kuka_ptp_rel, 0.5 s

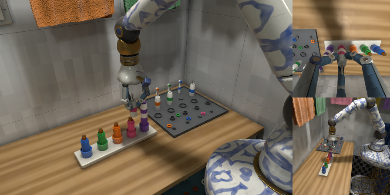R joints -24 31 -6 97 4 54 -44, 511 155 171, -1 -1 -100, 50 86 -2, 19, tips 0 -16 145, 16 9 146, -16 9 146. Torso joints 578. Base. Camera -53 477 567, 72 -48 -50, -56 -83 -2

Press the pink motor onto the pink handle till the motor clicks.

PTP_REL {A1 0.91, A2 4.30, A3 0.16, A4 -5.05, A5 0.11, A6 0.75, A7 -0.55}
GRIP(20.6)
